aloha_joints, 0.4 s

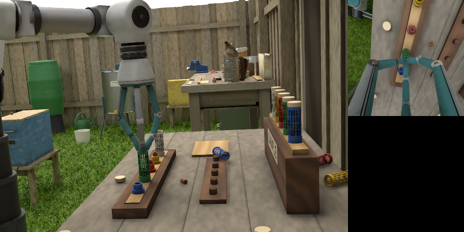R joints 68 47 -79 105 73 -88 68, 569 -225 904, 1 0 -100, 98 -21 1, 0, tips 0 -4 199, 4 3 199, -5 3 198. Torso joints 428. Base. Camera 844 -1109 1119, -21 96 -16, 98 20 -7
[1.183, 0.825, -1.372, 1.831, 1.279, -1.542, 1.195, 0.00, 0.000, -0.004, 0.199, 0.004, 0.003, 0.199, -0.005, 0.003, 0.198, 0.428, 0.000, 0.000, 0.000]

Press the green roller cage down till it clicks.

[1.162, 0.819, -1.383, 1.807, 1.268, -1.521, 1.181, 0.00, 0.000, 0.006, 0.196, -0.007, -0.004, 0.194, 0.005, -0.003, 0.194, 0.427, 0.000, 0.000, 0.000]
